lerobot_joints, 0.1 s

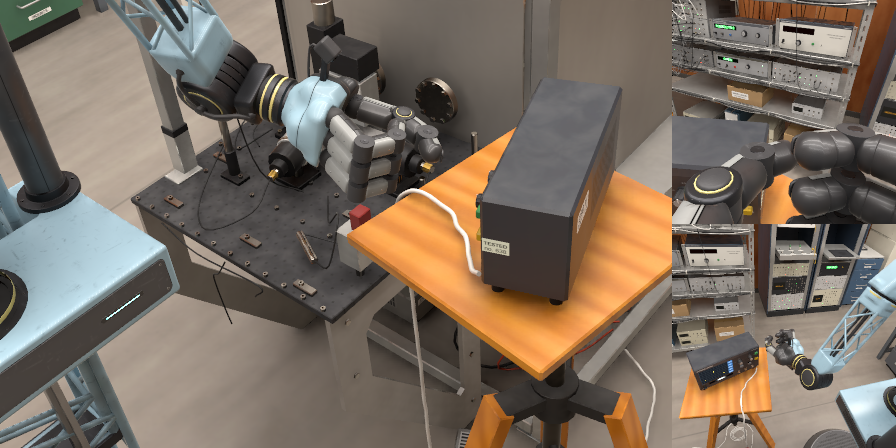R joints -47 18 31 142 63 -74 64, 413 468 248, 92 32 -23, 33 -94 2, 0, tips 0 0 176, 30 14 132, 0 15 132, -30 14 132. Torso joints 582. Camera 966 -169 854, -58 50 -64, 73 68 -12
{"j1.pos": -47.2, "j2.pos": 18.2, "j3.pos": 31.1, "j4.pos": 141.8, "j5.pos": 62.7, "j6.pos": -73.8, "j7.pos": 63.9, "grip.pos": 0, "thumb_x.pos": 0.0, "thumb_y.pos": -0.4, "thumb_z.pos": 175.8, "index_x.pos": 30.3, "index_y.pos": 14.2, "index_z.pos": 132.3, "middle_x.pos": 0.0, "middle_y.pos": 14.7, "middle_z.pos": 132.2, "ring_x.pos": -30.3, "ring_y.pos": 14.2, "ring_z.pos": 132.3, "t1.pos": 582.0}

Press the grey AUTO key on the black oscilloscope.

{"j1.pos": -51.1, "j2.pos": 23.7, "j3.pos": 32.6, "j4.pos": 140.5, "j5.pos": 66.4, "j6.pos": -78.1, "j7.pos": 65.7, "grip.pos": 0, "thumb_x.pos": 0.0, "thumb_y.pos": -0.3, "thumb_z.pos": 175.8, "index_x.pos": 30.3, "index_y.pos": 14.3, "index_z.pos": 132.4, "middle_x.pos": 0.0, "middle_y.pos": 14.9, "middle_z.pos": 132.5, "ring_x.pos": -30.3, "ring_y.pos": 14.3, "ring_z.pos": 132.4, "t1.pos": 582.0}
